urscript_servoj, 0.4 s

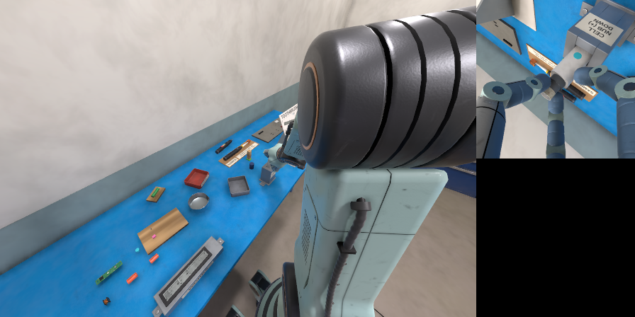R joints 55 -3 137 -66 -16 -56, 291 -363 155, 54 -49 -69, 34 87 -35, 24, tips 0 -15 147, 26 15 146, -13 8 148. Torso joints 201. Base. Camera 34 147 610, 52 -57 -64, -74 -67 0
servoj([0.9653, -0.0586, 2.3914, -1.1514, -0.2868, -0.9797])
rq_move(211)
set_thumb([0.000, -0.015, 0.147])
set_index([0.026, 0.015, 0.146])
set_middle([-0.013, 0.008, 0.148])
set_torso([0.201])
set_base([0.000, 0.000, 0.0000])

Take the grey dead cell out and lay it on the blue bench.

servoj([0.9669, -0.0668, 2.3873, -1.1920, -0.2826, -0.9387])
rq_move(240)
set_thumb([0.000, -0.008, 0.145])
set_index([0.027, 0.015, 0.146])
set_middle([-0.009, 0.005, 0.147])
set_base([0.000, 0.000, -0.0001])
